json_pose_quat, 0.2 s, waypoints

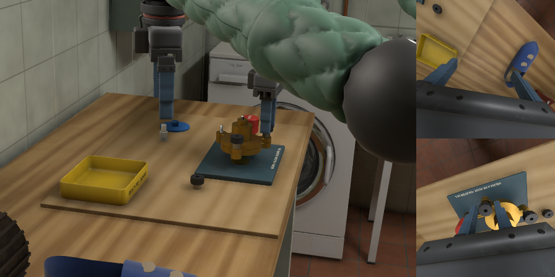R 516 -368 101, 0 0 -100, 42 91 0, 34. L 764 -57 247, 0 0 -100, 0 100 0, 110. Camera 854 987 553, -15 -93 -33, -99 14 4
{"right": {"position": [0.516, -0.368, 0.101], "rotation": [0.003, -0.216, -0.976, -0.001], "gripper": 0.034}, "left": {"position": [0.764, -0.057, 0.247], "rotation": [0.001, 0.000, -1.000, -0.001], "gripper": 0.110}}

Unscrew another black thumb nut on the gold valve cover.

{"right": {"rotation": [-0.001, -0.465, -0.885, -0.001]}}
